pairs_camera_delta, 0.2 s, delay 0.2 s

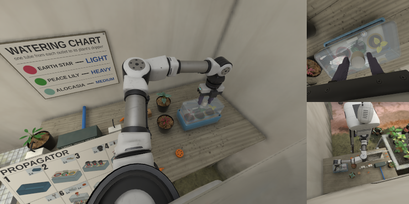R 289 -1 663, 1 67 74, 99 -10 7, 46. Base. Camera 1465, 0 -67 -74

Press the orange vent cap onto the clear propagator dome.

position x=+0 y=-13 z=-14 rotation rx=+0.1 ry=-0.1 rz=+0.0 | base forward=+0 left=+0 turn_left=+0.0
